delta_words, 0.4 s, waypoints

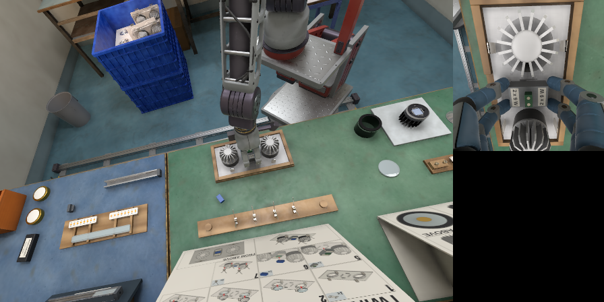R -29 621 326, 0 100 0, 16 0 -99, 53, tips 18 -35 146, 18 35 147, -18 35 147, -18 -35 146. Base. Camera 655, -15 87 47, 99 17 0

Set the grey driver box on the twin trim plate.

R up 17 open 5t500497500i500504500m500504500r500496500 B500500500
